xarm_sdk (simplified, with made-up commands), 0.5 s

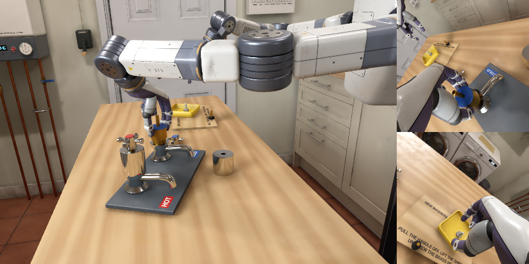R 611 -208 151, 0 0 -100, 96 29 0, 25, tips 15 19 125, 15 74 125, 7 44 74, -10 41 66, -22 39 59. L 650 180 98, 0 0 -100, 35 94 0, 38, tips 15 -19 124, 24 -72 126, 6 -71 126, -10 -40 66, -21 -39 59. Base. Camera 412 912 368, 17 -92 -35, -99 -16 -4
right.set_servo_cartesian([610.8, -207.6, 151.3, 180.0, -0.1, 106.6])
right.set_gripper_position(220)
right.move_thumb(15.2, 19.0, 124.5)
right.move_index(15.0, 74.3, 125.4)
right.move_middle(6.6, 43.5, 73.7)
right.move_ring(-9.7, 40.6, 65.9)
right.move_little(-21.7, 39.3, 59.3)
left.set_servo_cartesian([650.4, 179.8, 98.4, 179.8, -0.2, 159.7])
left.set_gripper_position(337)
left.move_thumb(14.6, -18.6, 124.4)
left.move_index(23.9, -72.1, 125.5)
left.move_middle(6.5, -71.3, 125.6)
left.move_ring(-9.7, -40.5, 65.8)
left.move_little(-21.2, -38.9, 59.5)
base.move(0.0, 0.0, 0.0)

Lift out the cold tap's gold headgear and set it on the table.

right.set_servo_cartesian([610.8, -206.8, 152.0, 180.0, -0.1, 106.6])
right.set_gripper_position(222)
right.move_thumb(15.3, 19.2, 124.5)
right.move_index(14.9, 74.4, 126.0)
right.move_middle(6.6, 43.6, 73.5)
right.move_ring(-9.7, 40.7, 66.1)
right.move_little(-21.3, 39.2, 58.7)
left.set_servo_cartesian([650.8, 180.9, 99.0, 179.8, 0.1, 213.4])
left.set_gripper_position(182)
left.move_thumb(16.1, -38.8, 119.9)
left.move_index(22.3, -61.8, 123.2)
left.move_middle(5.9, -61.9, 122.1)
left.move_ring(-9.6, -40.4, 60.5)
left.move_little(-20.1, -40.0, 54.2)
